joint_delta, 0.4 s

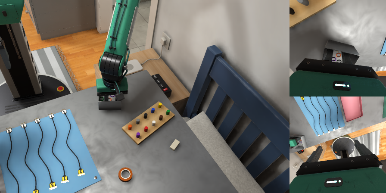R joints 110 12 -88 87 -72 97 -103, 575 43 298, 0 -1 -100, 0 -100 1, 110. L joints -53 132 21 104 109 -47 25, 569 403 18, -1 -1 -100, -16 -99 1, 28. Torso joints 612. Camera 1176 241 819, -58 29 -77, 33 94 10

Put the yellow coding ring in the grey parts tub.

L506499501502502495500505
